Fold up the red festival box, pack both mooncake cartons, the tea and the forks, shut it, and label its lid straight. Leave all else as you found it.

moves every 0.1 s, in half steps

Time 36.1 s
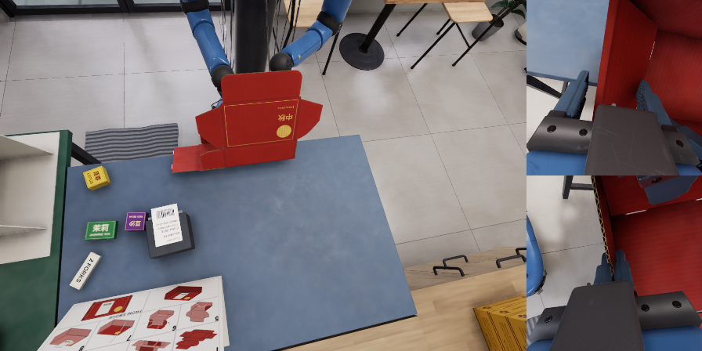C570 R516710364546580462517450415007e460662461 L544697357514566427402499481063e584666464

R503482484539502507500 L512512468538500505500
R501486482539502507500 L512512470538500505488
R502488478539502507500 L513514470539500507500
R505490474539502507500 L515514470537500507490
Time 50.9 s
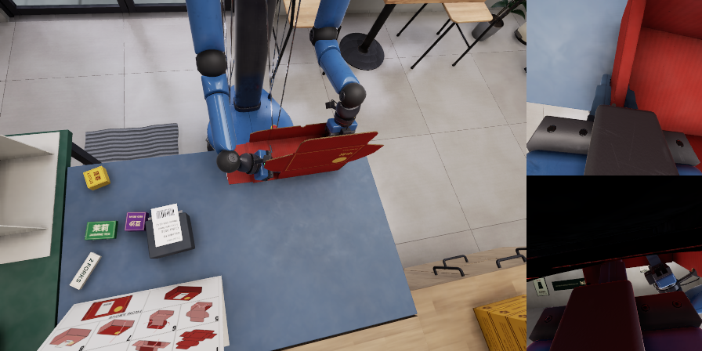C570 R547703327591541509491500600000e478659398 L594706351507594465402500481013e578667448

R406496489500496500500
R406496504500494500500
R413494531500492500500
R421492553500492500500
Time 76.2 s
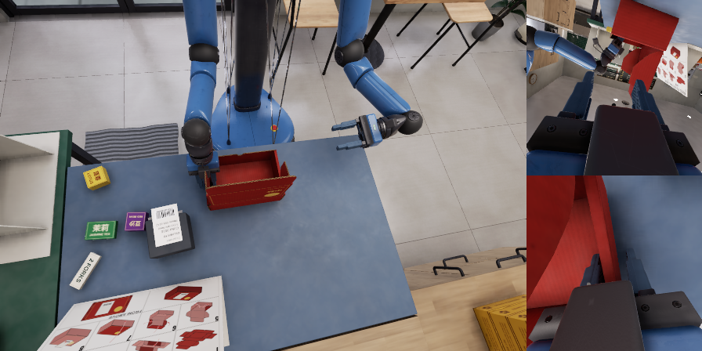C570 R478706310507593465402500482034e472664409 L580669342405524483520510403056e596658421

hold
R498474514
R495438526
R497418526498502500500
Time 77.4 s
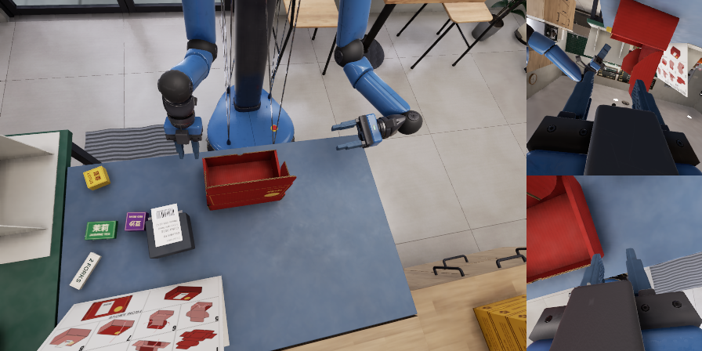C570 R466680325502593463400500495034e470665416 L580669342405525483520510403056e596658421

hold
hold
B504494500
B511485499
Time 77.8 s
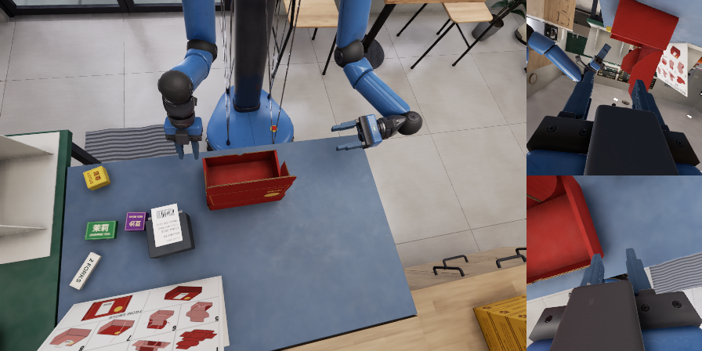C570 R465679324501593463400500495034e469665415 L579669341404524483520510403056e595658421

B519474499
L494502491502500500500 B525466498
B529459498
L495502495 B532456498
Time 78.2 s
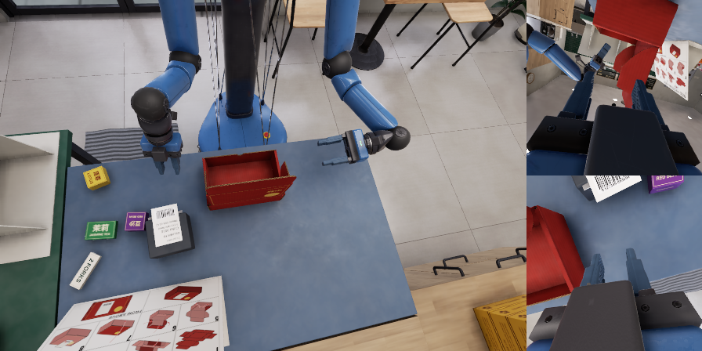C570 R450680309502593463400500496034e457665403 L565669326404524483520511403056e583658407

B532455499
B530458499
B526463499
B521471498
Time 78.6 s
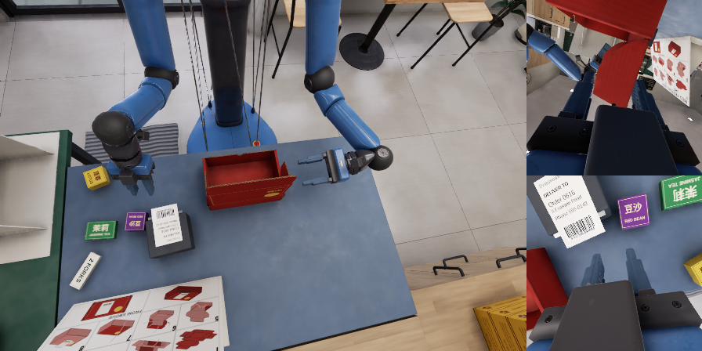C570 R435680294502593463400500496034e441665386 L549669310404524484519511402056e567658391

B515480499
B508490500
hold
hold
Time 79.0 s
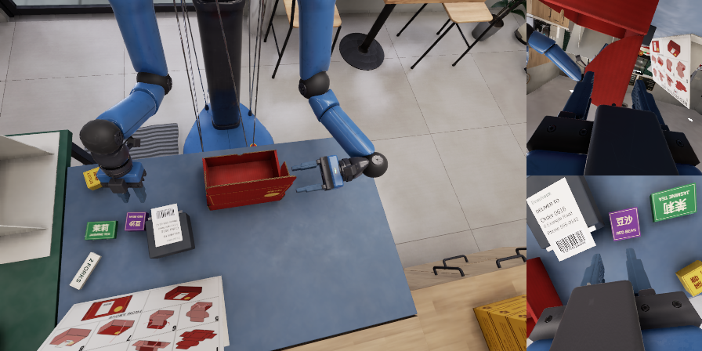C570 R431680290502593463400500496034e436665381 L546669306404524484519511402056e563658385

hold
hold
hold
hold
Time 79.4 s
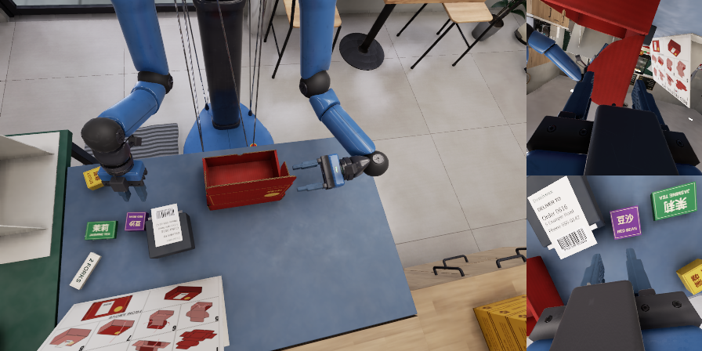C570 R431680291501593463400500496034e437665382 L546669306404524484519511402056e563658386

hold
L502498502
hold
R500500502500500500533
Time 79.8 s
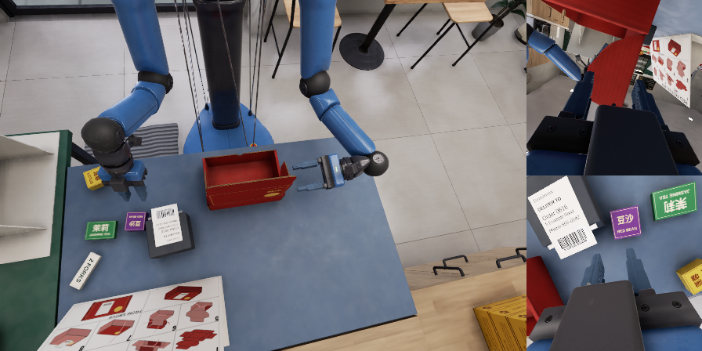C570 R432680291501593463400500496034e436665381 L546669307404524484519511402056e563658385

R474500512500492500500
R438498530498480500540
R418498540496474499540
R413498543496474499540
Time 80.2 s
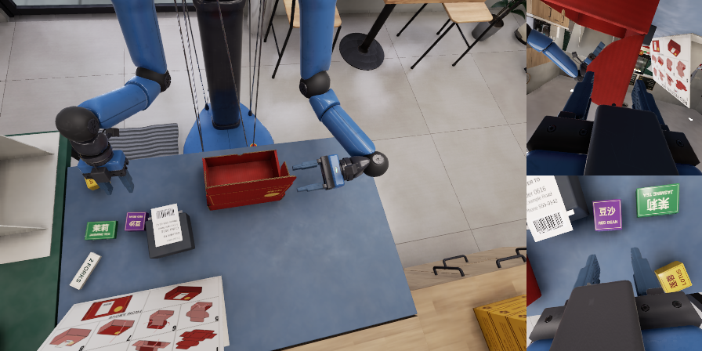C570 R418680297507592462402500482054e434666385 L546669306404524484519511402056e563658385

R415498544496474499537
R415498542496474499500
R416500540496474501500
R416504540496474501500
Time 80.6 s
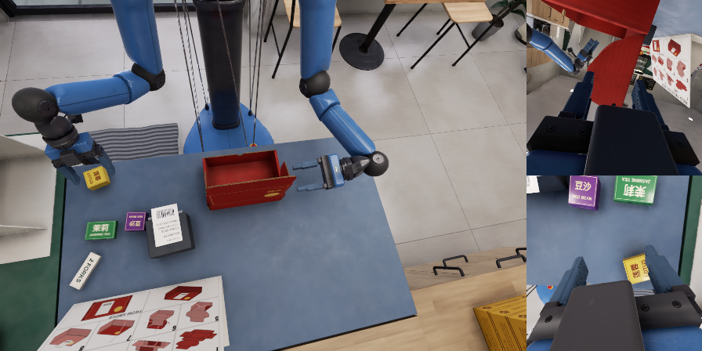C570 R399680306516591461407500462084e430666387 L546669306404524484519511402056e563658385

R424524537498480502500
R437548532500486500500
R464542520502492500500
R487516506
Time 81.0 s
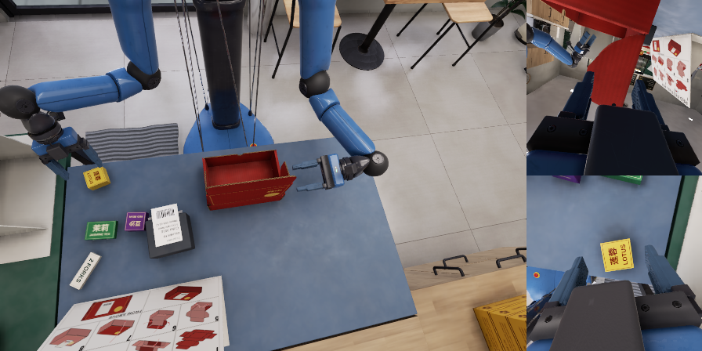C570 R388687312520590462412500453084e427665387 L546669307404524484519511402056e563658385

R500502500
hold
hold
R498520502
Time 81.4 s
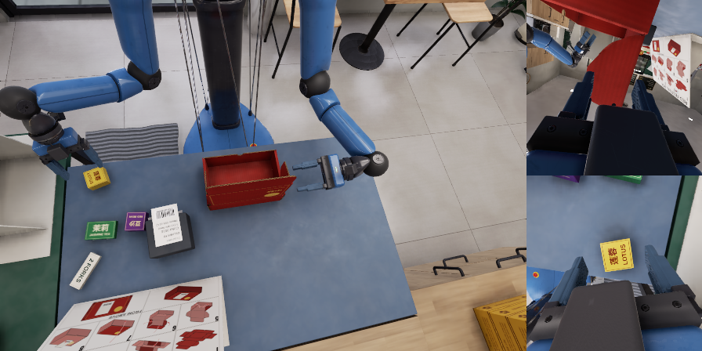C570 R388688312519591462411499454084e427665387 L546669306404524484519511402056e563658385

R498546502
R498560502
R500562500
R500554500
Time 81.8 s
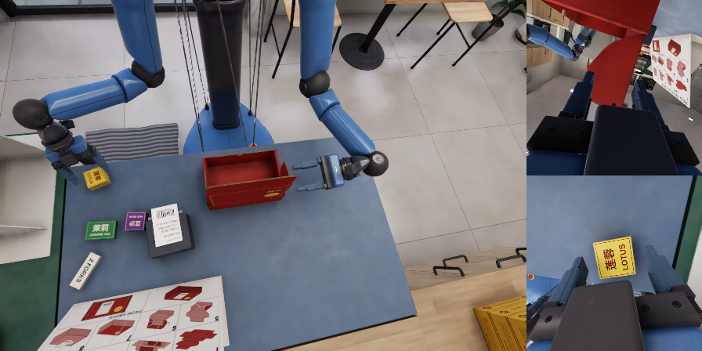C570 R388701312520591463411500454084e430666390 L546669306404524484519511402056e563658385

R500542502
R500524502
R500510500
hold
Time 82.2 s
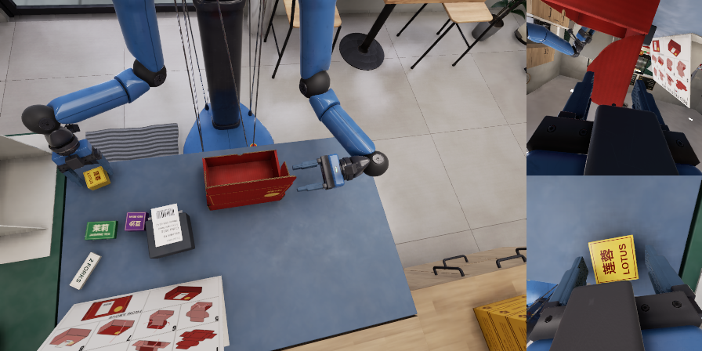C570 R388705312519591462411500454084e431666391 L546669306404524484519511402056e563658385

R500498500500500500466
hold
hold
hold
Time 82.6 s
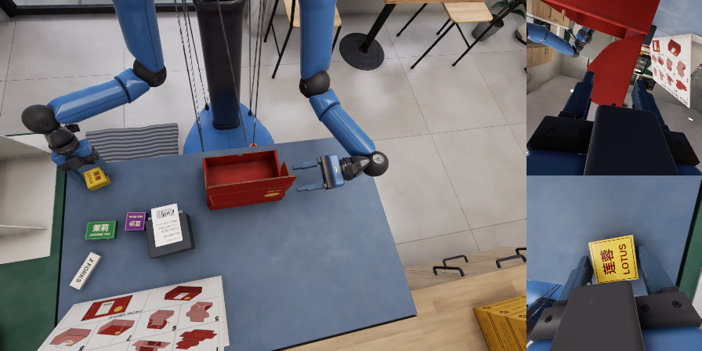C570 R388705312519591463411500454061e431666391 L546669306404524484519511402056e563658385

hold
hold
hold
R500500500500500500492
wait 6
R491458517
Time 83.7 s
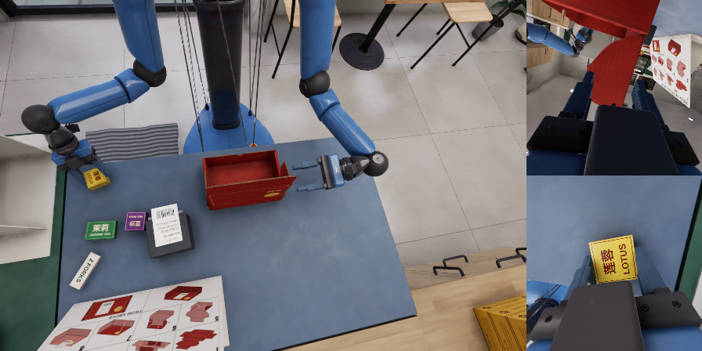C570 R388704312520591463411500454056e431666391 L546669306404524484519511402056e563658385

R484418534
R487402540498504502500
R501406539493506503500
R537424529491508505500
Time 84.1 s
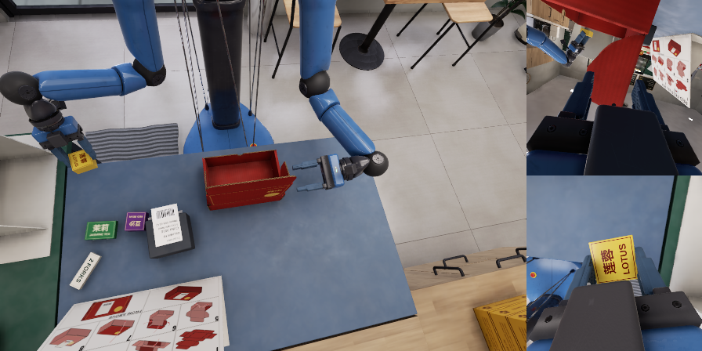C570 R387684320516590459410496457056e430666392 L546669306404524484519511402056e563658385

R574448519493508503500
R598474511500506498500
R604490506505504495500
R607498503507502493500
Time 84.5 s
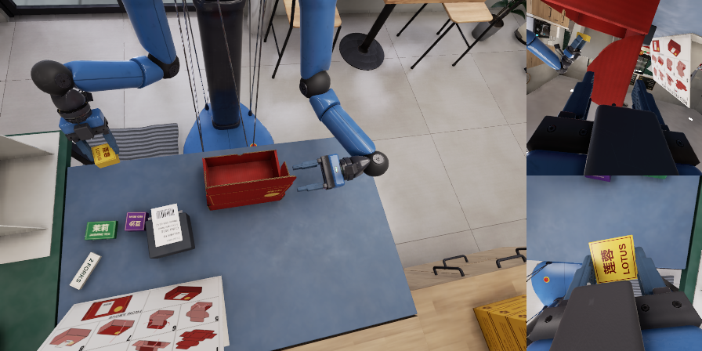C570 R408679323515590459408497461056e440667401 L546669306404524484519511402056e563658385

R608500501507504495500
R606500501505506497500
R606500501500506498500
R608500501498506498500
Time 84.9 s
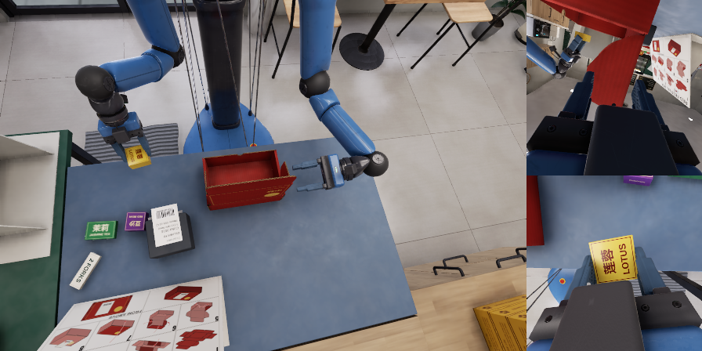C570 R431679323514591461406499465056e442666411 L546669306404524484519511402056e563658385

R608498501498506498500
R606498501500506498500
R606500501500506498500
R606500499498506498500
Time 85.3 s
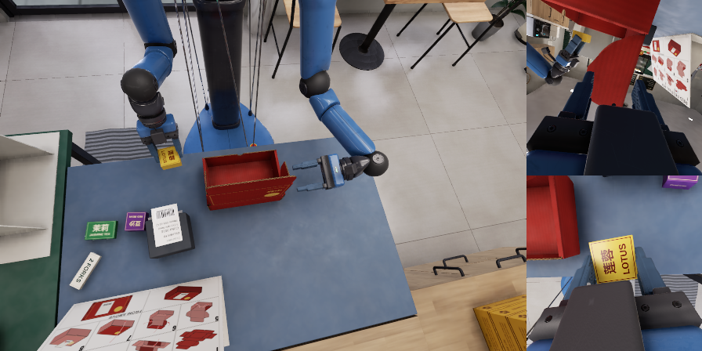C570 R454679323512591460405499470056e436665416 L546669306404524484519511402056e563658385

R606500499498506498500
R608500501500506498500
R608500501500506498500
R608498499500506498500
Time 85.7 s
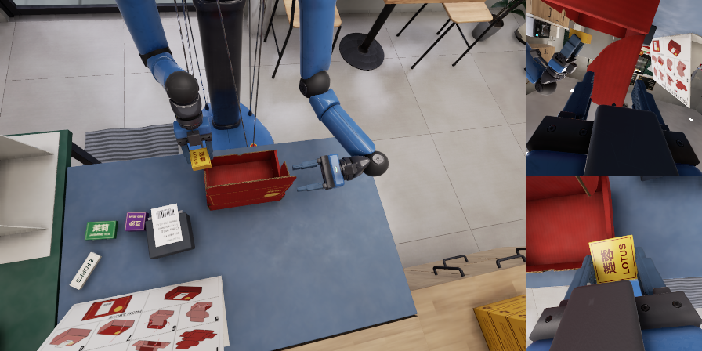C570 R477679323510591459403499475056e433666407 L546669306404524484519511402056e563658385

R608498499500506498500
R608500497500506498500
R605502492500506500500
R596506472500506500500
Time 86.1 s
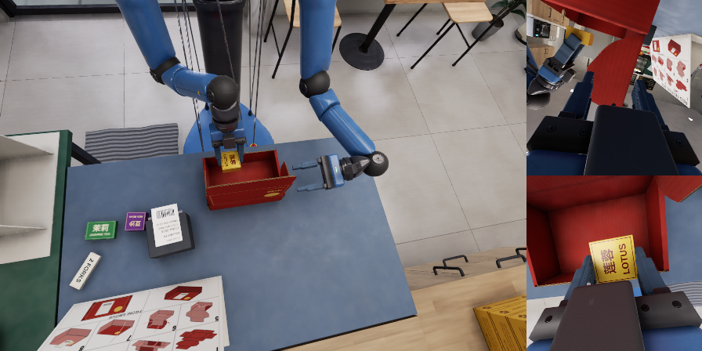C570 R500680322508590458402499480056e442667394 L546669306404524484519511402056e563658385

R584512448500506498500
R560518425500504498500
R537520415
R516512444
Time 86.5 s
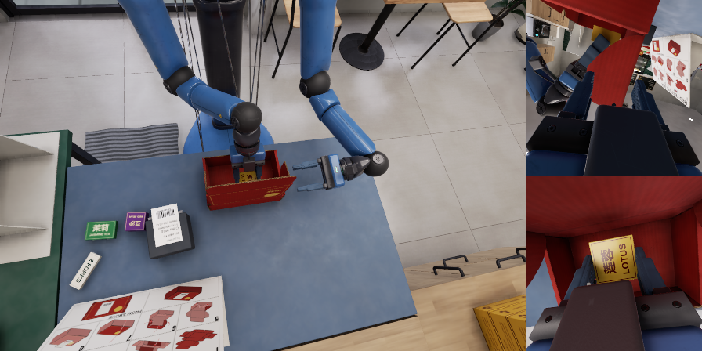C570 R512684306507591458402500482056e455664382 L546669306404524484519511402056e563658385

R504502480
R498498498500502500500
R498498502500502500500
hold
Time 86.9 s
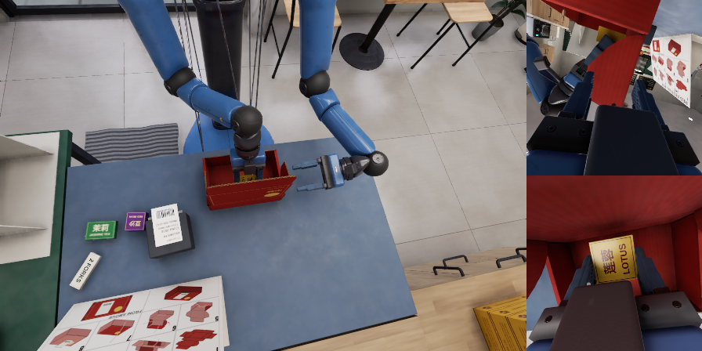C570 R512684305507591458401500483056e456663381 L546669307404524484519511402056e563658385

R500504500
R500532498
R500562500
R500574502500498500500
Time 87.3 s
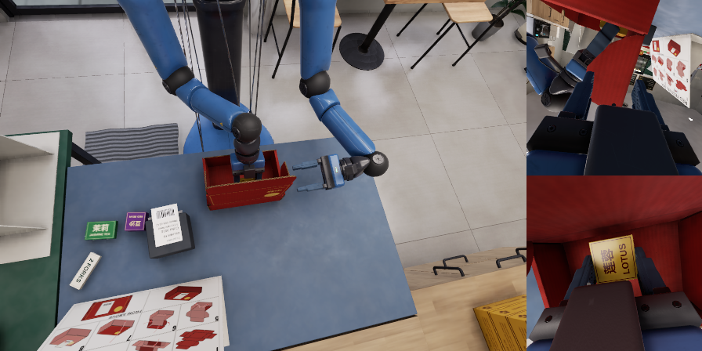C570 R512693305507591459401500483056e454664383 L546669306404524484519511402056e563658385

R500572502
R500556500
R500538500500500500512
R500518502
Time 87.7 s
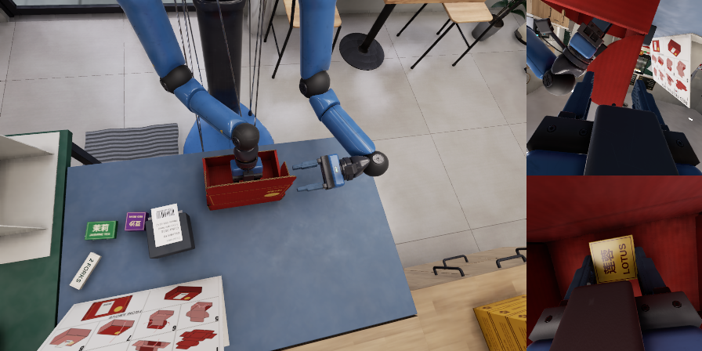C570 R512704305507591459402499482056e452665385 L546669306404524484519511402056e563658385

R500504502
hold
hold
hold
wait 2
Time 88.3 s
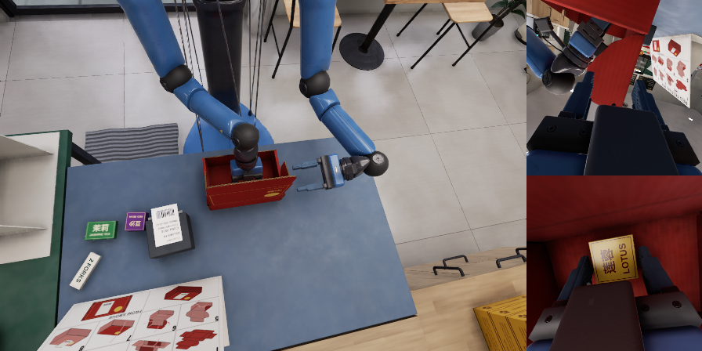C570 R512704305507591459402500482068e452665385 L546669306404524484519511402056e563658385

R496460522
R492418545500498500503
R489408561500490500500
R481416564502480502507
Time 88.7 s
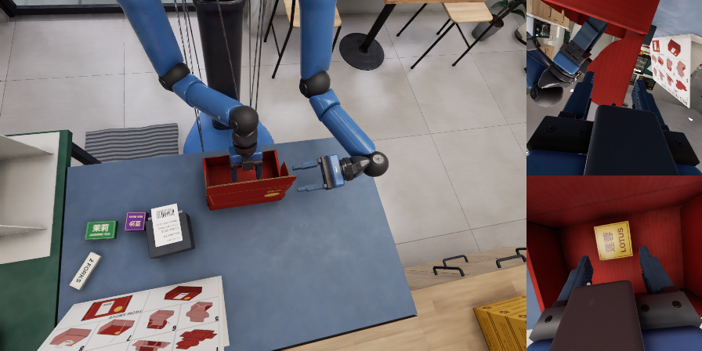C570 R511691314509591459402500479068e450665388 L546669306404524484519511402056e563658385

R454432551505468505500
R425452533507460507512
R405474511505458507500
R396490494505458507504
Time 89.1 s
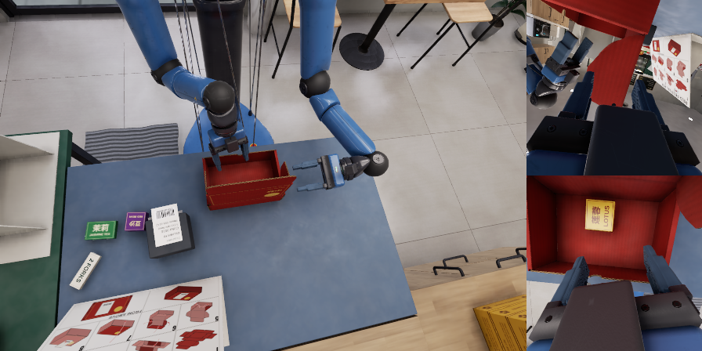C570 R496680321516592465412497453080e442666394 L546669306404524484519511402056e563658385

R393498483506458509500
R394500477505458509500
R398500466501458508500
R403500454497458508500
